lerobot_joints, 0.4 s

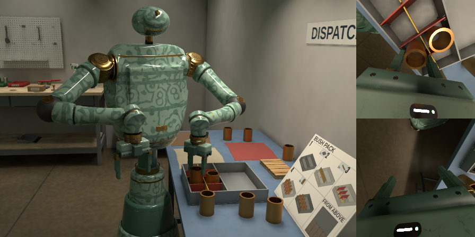R joints 53 55 -72 120 97 -106 96, 352 -239 156, 0 0 -100, 0 100 0, 110. L joints 55 21 -83 101 90 -108 41, 357 48 102, -1 0 -100, 95 30 -1, 55. Torso joints 479. Base. Camera 1352 -695 634, -81 53 -24, 54 84 1
{"right_j1.pos": 52.8, "right_j2.pos": 54.9, "right_j3.pos": -72.4, "right_j4.pos": 120.3, "right_j5.pos": 97.0, "right_j6.pos": -106.1, "right_j7.pos": 96.2, "right_grip.pos": 100, "left_j1.pos": 55.1, "left_j2.pos": 20.9, "left_j3.pos": -83.5, "left_j4.pos": 101.2, "left_j5.pos": 89.9, "left_j6.pos": -108.4, "left_j7.pos": 40.7, "left_grip.pos": 50, "t1.pos": 479.0, "forward.pos": 0.0, "left.pos": 0.0, "turn_left.pos": 0.0}

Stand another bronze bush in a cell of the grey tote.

{"right_j1.pos": 52.8, "right_j2.pos": 55.0, "right_j3.pos": -72.4, "right_j4.pos": 120.4, "right_j5.pos": 96.9, "right_j6.pos": -106.1, "right_j7.pos": 96.2, "right_grip.pos": 100, "left_j1.pos": 54.2, "left_j2.pos": 20.7, "left_j3.pos": -83.6, "left_j4.pos": 100.2, "left_j5.pos": 88.4, "left_j6.pos": -107.3, "left_j7.pos": 39.6, "left_grip.pos": 41, "t1.pos": 479.2, "forward.pos": 0.1, "left.pos": 0.1, "turn_left.pos": 0.0}
